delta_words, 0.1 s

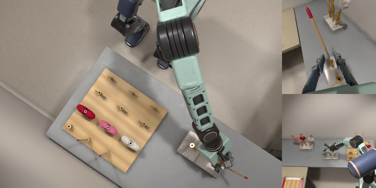R 312 1286 -114, 39 79 -47, -71 -6 -70, 36. Base. Camera 2158, 0 99 12, 100 0 0

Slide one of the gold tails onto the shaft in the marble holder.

R left 9 up 15 away 10 B500500500
